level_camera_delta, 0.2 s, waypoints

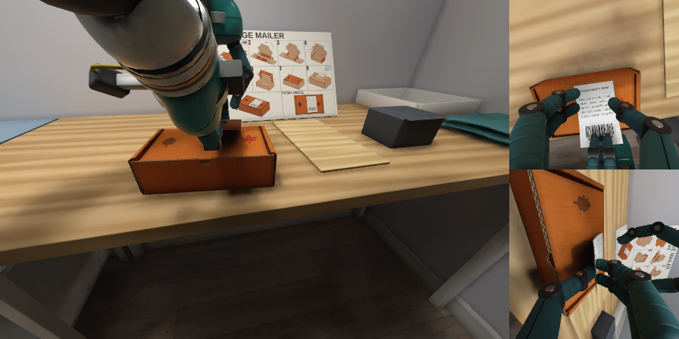R -57 87 273, -1 57 82, -6 -82 57, 0, tips 0 -5 145, 12 8 146, -12 8 145. L -66 72 360, -2 100 -1, 99 2 -10, 39, tips 0 28 145, 12 -28 147, -12 -28 147. Base. Head 0 32. Camera 996, 0 53 85, 100 0 0

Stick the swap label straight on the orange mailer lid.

R500501500498500500500t500506497i500495498m500494497 L500501498t500499500i500500500m500500500 B500500500
